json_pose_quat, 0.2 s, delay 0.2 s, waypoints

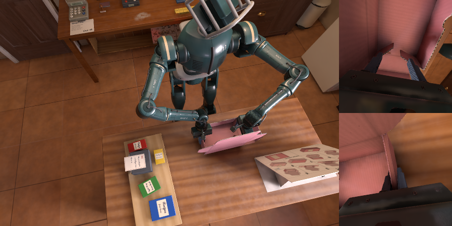R 470 -97 893, 45 1 -89, 2 -100 0, 11. L 469 121 946, 1 0 -100, -100 6 -1, 69. Base. Camera 699 -326 1984, -39 7 -92, 22 98 -2
{"right": {"position": [0.470, -0.097, 0.893], "rotation": [0.004, -0.973, -0.009, -0.230], "gripper": 0.011}, "left": {"position": [0.469, 0.121, 0.946], "rotation": [0.003, -0.687, 0.726, -0.007], "gripper": 0.069}, "base": [0.000, 0.000, 0.000]}

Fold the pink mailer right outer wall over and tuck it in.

{"right": {"position": [0.470, -0.097, 0.880], "rotation": [-0.002, -0.973, -0.011, -0.229], "gripper": 0.008}, "left": {"position": [0.466, 0.120, 0.934], "rotation": [-0.002, -0.683, 0.730, -0.003], "gripper": 0.068}}
